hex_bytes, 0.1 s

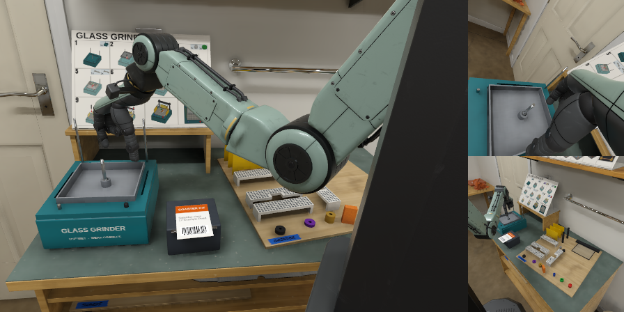R -261 310 652, -2 100 2, -84 -3 54, 58, tips 19 3 151, 19 106 150, 8 53 90, -13 49 79. Base. Camera 509, 2 44 90, 100 -5 0

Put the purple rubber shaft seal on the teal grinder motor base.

73F6F08327FB8019328DA80481B80380B7D67B4800800800800800800800800800
